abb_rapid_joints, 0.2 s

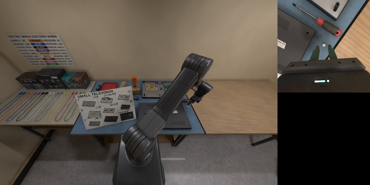R joints 48 62 62 12 55 -90, 462 -484 62, 14 10 -99, 58 -81 1, 29. Torso joints 513. Base. Head 0 45. Camera -87 -3 757, 71 0 -71, 0 -100 0
MoveAbsJ [47.9,62.4,61.5,11.9,55.2,-90.4], vmax, fine, tool0;
g_MoveTo 29.2;
Set_torso [512.7];
Set_base [0.0,0.0,0.0];
Set_head [0.1,45.0];

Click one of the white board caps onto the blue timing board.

MoveAbsJ [47.9,63.6,61.3,12.1,54.2,-90.6], vmax, fine, tool0;
Set_base [0.0,-0.1,0.0];
